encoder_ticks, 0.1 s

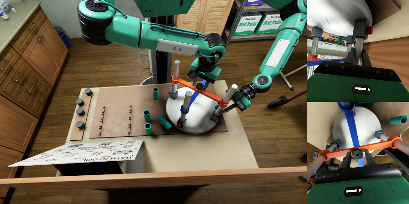R joints 88 2 -106 90 89 -74 -49, 499 112 224, -2 0 -100, -68 -74 1, 43. L joints 52 56 -85 91 142 -29 -91, 585 205 129, 26 -83 -50, 95 30 0, 23. Torso joints 774. Base. Camera 916 -107 766, -54 0 -84, 8 100 -5
3054,2071,842,3073,3065,1208,1488,43,2637,2682,1078,3079,3664,1715,1011,23,774,0,0,2048

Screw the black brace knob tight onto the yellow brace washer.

3063,2066,838,3070,3073,1206,1186,43,2641,2685,1076,3083,3663,1716,1016,20,771,0,0,2048
